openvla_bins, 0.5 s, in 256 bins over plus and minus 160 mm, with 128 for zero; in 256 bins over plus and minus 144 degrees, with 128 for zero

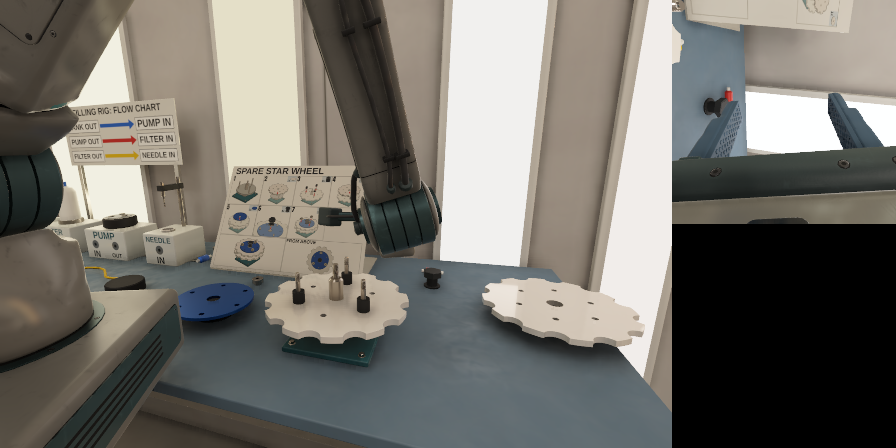R 96 -11 568, 13 -1 99, -9 -100 0, 78. Base. Camera 1172, -2 -97 -23

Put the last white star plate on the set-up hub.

204 174 93 131 148 137 181 128 128 128
